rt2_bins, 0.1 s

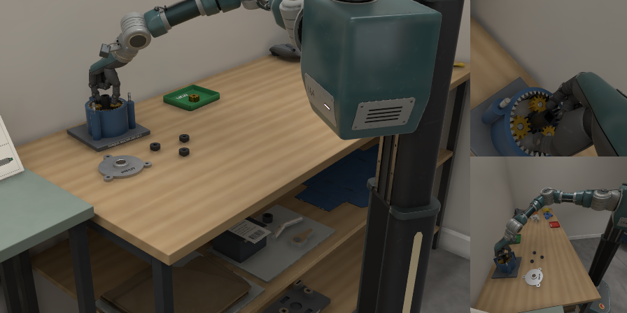R 443 -646 109, -1 0 -100, 72 -69 0, 23, tips 15 20 124, 15 73 125, 6 44 74, -10 40 66, -21 39 59. Base. Camera 514 959 731, -23 -86 -45, -97 26 1

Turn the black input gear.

0 128 128 128 128 128 128 210 128 128 128 128 128 128 128 128 128 128 128 128 128 128 128 128 128 128
